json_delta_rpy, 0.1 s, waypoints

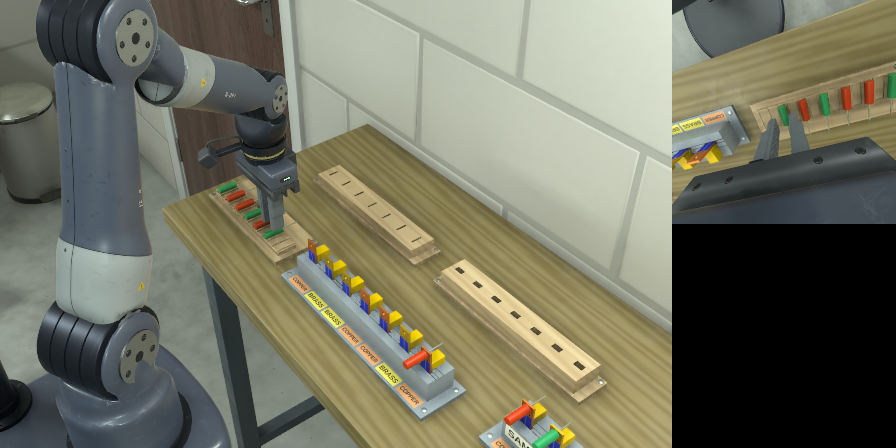R 410 149 51, 0 0 -100, 8 100 0, 17. Base. Camera -112 -703 827, 47 62 -62, 77 -63 -4

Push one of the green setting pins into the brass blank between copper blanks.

{"arm": {"position": {"x": -0.1, "y": 1.4, "z": -16.9}, "rotation": {"roll": 0.3, "pitch": 0.7, "yaw": 0.0}}, "base": {"forward": 0.0, "left": -0.1, "turn_left": 0.0}}
